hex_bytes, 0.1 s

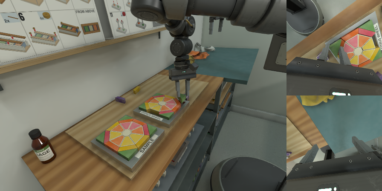R 485 146 1113, 0 100 0, 77 0 63, 110. L 153 340 617, 2 98 -17, -99 0 -13, 32. Base. Camera 420, -5 47 88, 100 10 0

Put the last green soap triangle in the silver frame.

800800800800800800000800801812800800800BAD800800800
